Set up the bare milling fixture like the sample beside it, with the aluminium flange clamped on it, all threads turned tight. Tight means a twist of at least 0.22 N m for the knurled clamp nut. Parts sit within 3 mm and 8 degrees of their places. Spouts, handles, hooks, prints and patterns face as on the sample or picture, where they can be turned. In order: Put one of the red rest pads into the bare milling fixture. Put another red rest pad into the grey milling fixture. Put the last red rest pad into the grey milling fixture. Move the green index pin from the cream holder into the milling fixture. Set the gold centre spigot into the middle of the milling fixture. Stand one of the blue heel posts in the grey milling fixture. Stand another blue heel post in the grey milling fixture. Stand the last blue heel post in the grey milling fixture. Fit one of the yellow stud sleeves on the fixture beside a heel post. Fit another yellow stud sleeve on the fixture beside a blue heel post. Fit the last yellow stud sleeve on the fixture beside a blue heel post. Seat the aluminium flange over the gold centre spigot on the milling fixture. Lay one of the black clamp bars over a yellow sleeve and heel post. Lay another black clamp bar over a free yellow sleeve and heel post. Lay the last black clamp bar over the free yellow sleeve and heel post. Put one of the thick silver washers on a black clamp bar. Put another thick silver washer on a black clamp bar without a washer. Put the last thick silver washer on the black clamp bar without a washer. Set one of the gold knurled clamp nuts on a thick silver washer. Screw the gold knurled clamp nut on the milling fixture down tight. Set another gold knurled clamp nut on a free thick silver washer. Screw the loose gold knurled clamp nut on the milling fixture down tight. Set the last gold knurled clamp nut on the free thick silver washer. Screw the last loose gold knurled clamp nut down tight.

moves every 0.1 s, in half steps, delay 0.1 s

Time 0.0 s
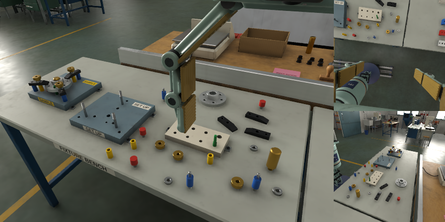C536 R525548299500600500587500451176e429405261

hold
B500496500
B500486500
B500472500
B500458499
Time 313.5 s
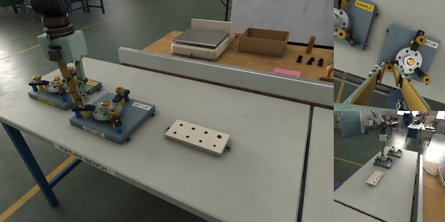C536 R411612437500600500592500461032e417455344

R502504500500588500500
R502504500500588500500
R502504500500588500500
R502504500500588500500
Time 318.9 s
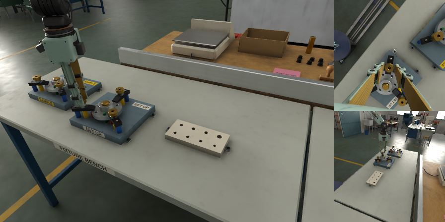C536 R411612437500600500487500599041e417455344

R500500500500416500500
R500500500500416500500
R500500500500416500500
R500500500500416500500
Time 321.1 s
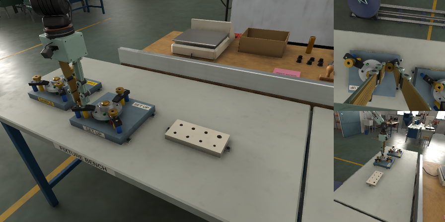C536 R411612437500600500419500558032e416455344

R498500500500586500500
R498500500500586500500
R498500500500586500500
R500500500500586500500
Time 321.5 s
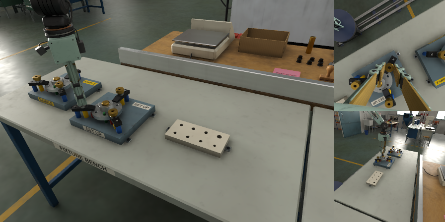C536 R411612437500600500467500594032e416455344

R500500500500586500500
R500500500500586500500
R498500500500586500500
R498500500500586500500
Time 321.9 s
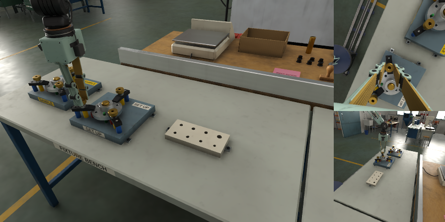C536 R411612437500600500528500596032e417455344

R498500502500586500500
R500500502500586500500
R500500502502586500500
R500500500502586500500
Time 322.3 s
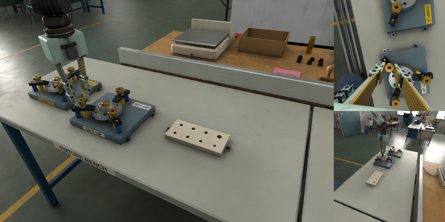C536 R411612437500600499578500562032e416455345

R500500500500586500500
R500500500500586500500
R500500500500586500500
R500500500500586500500
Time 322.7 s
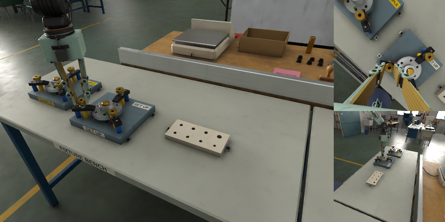C536 R411612437500600500600500506032e416455344

R500500500500584500500
R500500500500586500500
R500500500502586500500
R500500500500586500500
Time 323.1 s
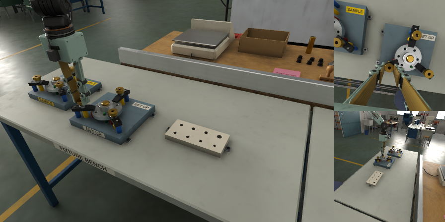C536 R411612437500600500585500447032e417455345

R498500500500586500500
R500500500500586500500
R500500500500586500500
R500500500500586500500
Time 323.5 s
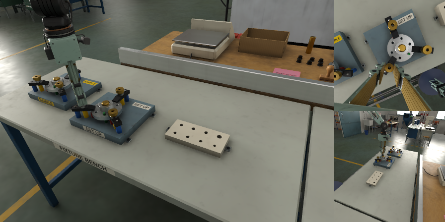C536 R411612437500600500539500408032e416455344

R500500500500586500500
R498500500500586500500
R498500500500586500500
R498500500500586500500
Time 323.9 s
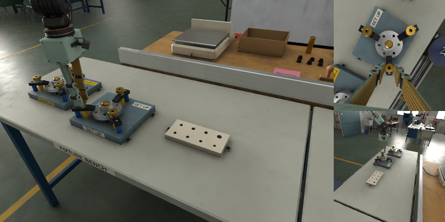C536 R411613437500600500478500402032e416455344

R500500500500586500500
R500500500500586500500
R500500502500586500500
R500500502502586500500
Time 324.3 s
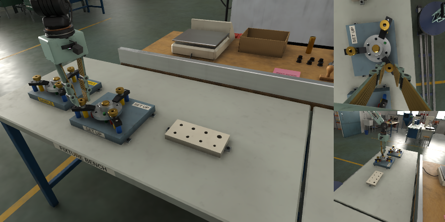C536 R411613437500600500426500433032e416455345

R500500502502580500510
R500500502500552500509
R500500502500520500500
hold
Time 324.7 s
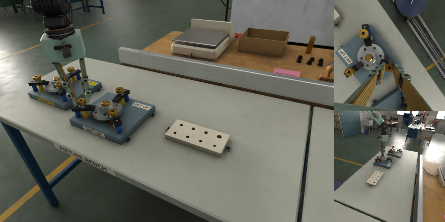C536 R411613437500600500404500473035e417455345

hold
hold
hold
hold
R500500498500486500500
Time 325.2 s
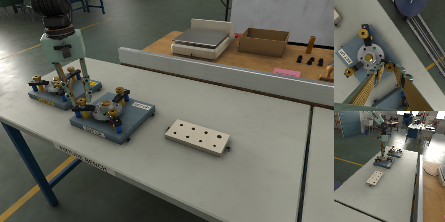C536 R411613438500600500404500473041e417455345

R500500498500470500500
R500500500500446500500
R500500500500428500500
R500500500500418500500
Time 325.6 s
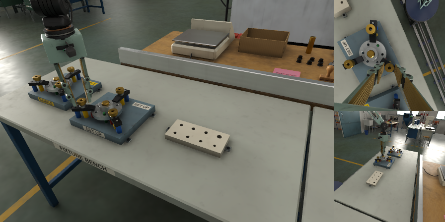C536 R411613437500600500415500448041e417455344

R500500500500416500500
R500500500500416500500
R500500500500416500500
R500500500500416500500
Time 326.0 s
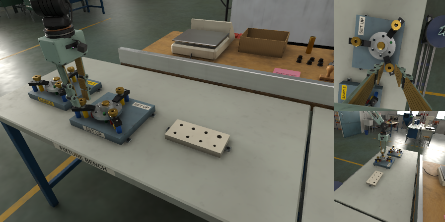C536 R411613437500600500459500409041e417455344

R500500500500416500500
R500500500500416500500
R500500500500416500500
R500500500500416500500
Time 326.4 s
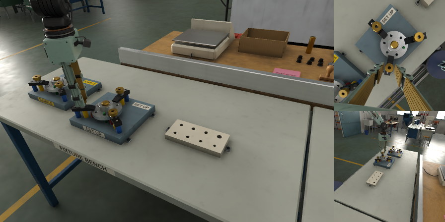C536 R411612437500600500518500402041e417455344

R500500500500416500500
R500500500500416500500
R500500500500416500500
R500500500500416500500
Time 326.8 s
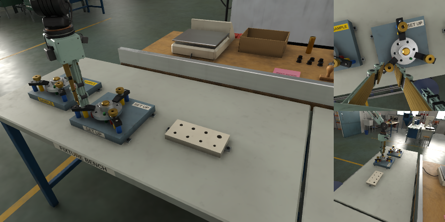C536 R411613437500600500571500429041e417455344

R500500500500416500500
R500500500500416500500
R500500500500416500500
R500500500500416500500
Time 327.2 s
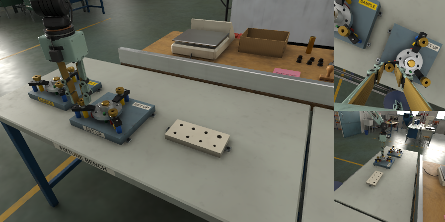C536 R411613437500600500598500482041e417455344

R500500500500416500500
R500502500500416500500
R500500500500416500500
R500498500500416500500
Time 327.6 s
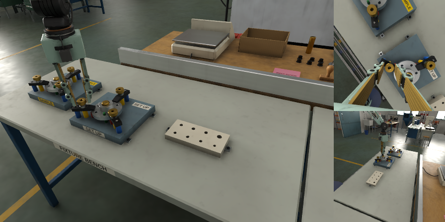C536 R411613437500600500591500541041e417455344

R500500500500416500500
R500500500500416500500
R500500500500416500500
R500500500500416500500
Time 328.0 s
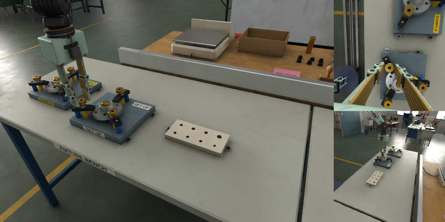C536 R411613437500600500552500586041e417455344

R500500500500416500500
R500500500500416500500
R500500500500416500500
R500500500500416500500
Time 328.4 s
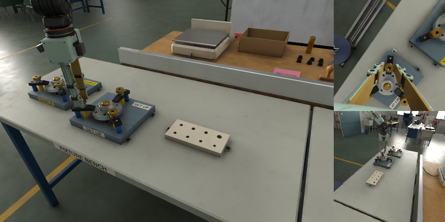C536 R411613437500600500494500600041e417455345

R500500500502418500500
R500500500500416500500
R500498500500416500500
R500500502500416500500
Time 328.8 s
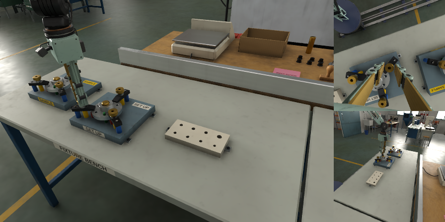C536 R411612437500600500438500579041e417455344

R500500500500416500500
R500500498500416500500
R500500500500422500500
R500500500500450500500
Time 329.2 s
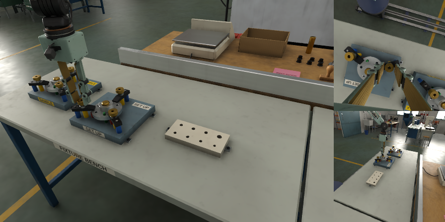C536 R411613437500600500405500530041e416455344

R500500500500480500500
hold
R500500500500502500478
hold
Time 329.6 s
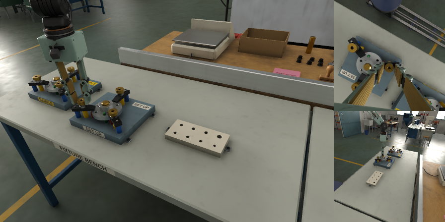C536 R411612437500600500401500515041e416455344

hold
hold
hold
hold
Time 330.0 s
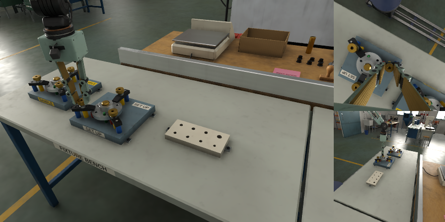C536 R411613437500600500401500516032e416455344

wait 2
R500500500500534500500
R500500500500568500500
R500500500500586500500
R500500500500586500500
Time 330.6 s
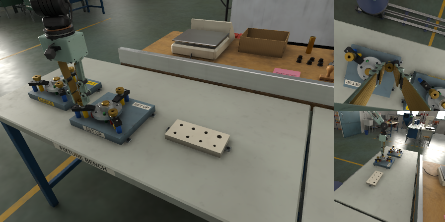C536 R411613437500600500411500545032e416455345

R500500500500586500500
R500500500500586500500
R500500500500586500500
R500500500500586500500
